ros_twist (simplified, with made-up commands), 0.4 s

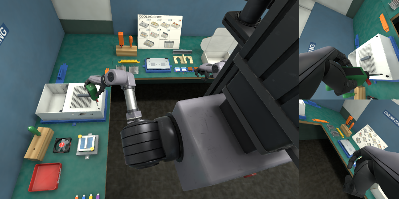R 500 -290 283, 0 0 -100, 94 34 0, 8, tips 16 30 109, 22 63 110, 5 44 74, -11 40 66, -27 38 59. L 487 381 321, -19 50 -84, -92 -40 -3, 35, tips 16 -22 124, 23 -73 126, 5 -72 125, -13 -71 121, -32 -67 109. Base. Camera -77 268 1067, 51 -20 -84, -24 -97 8

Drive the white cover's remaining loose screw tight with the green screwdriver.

right_twist: {linear: {x: 0.000, y: 0.000, z: 0.000}, angular: {x: 0.00, y: 0.00, z: 0.00}}
right_gripper: {position: 0.008}
right_thumb: {thumb_x: 0.000, thumb_y: 0.000, thumb_z: 0.000}
right_index: {index_x: 0.000, index_y: 0.000, index_z: 0.000}
right_middle: {middle_x: 0.000, middle_y: 0.000, middle_z: 0.000}
right_ring: {ring_x: 0.000, ring_y: 0.000, ring_z: 0.000}
right_little: {little_x: 0.000, little_y: 0.000, little_z: 0.000}
left_twist: {linear: {x: -0.003, y: 0.001, z: -0.002}, angular: {x: -0.01, y: 0.00, z: 0.01}}
left_gripper: {position: 0.020}
left_thumb: {thumb_x: 0.000, thumb_y: 0.000, thumb_z: 0.000}
left_index: {index_x: 0.000, index_y: 0.000, index_z: 0.000}
left_middle: {middle_x: 0.000, middle_y: 0.000, middle_z: 0.000}
left_ring: {ring_x: 0.000, ring_y: 0.003, ring_z: 0.000}
left_little: {little_x: 0.000, little_y: 0.000, little_z: 0.000}
cmd_vel: {linear: {x: 0.000, y: 0.000}, angular: {z: 0.000}}
